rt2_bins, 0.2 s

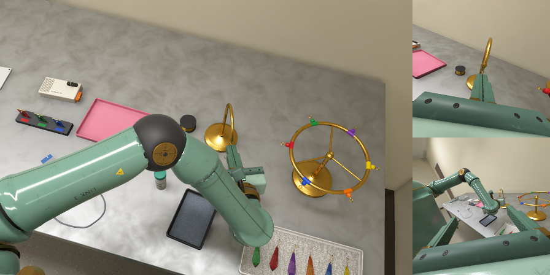R 468 -202 293, 1 100 -7, 100 -1 -7, 110. L 597 223 131, 45 86 -23, 89 -46 0, 1. Camera 261 -53 897, 34 38 -86, 82 -57 7

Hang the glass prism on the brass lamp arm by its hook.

0 128 128 128 128 128 128 0 128 129 127 127 128 128 255
